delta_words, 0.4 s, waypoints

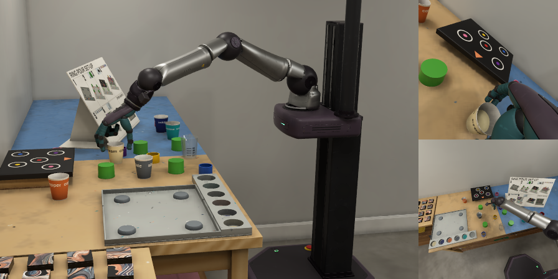R -293 506 1826, 0 100 0, -98 0 -19, 67, tips 15 6 124, 24 87 125, 6 87 125, -10 40 66, -21 39 59. Base. Camera 1399, 0 25 97, 100 -1 0

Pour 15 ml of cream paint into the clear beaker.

R right 1 down 4 tipaway 0 close 1t500501500i500500500m500500500r500499500l500500500
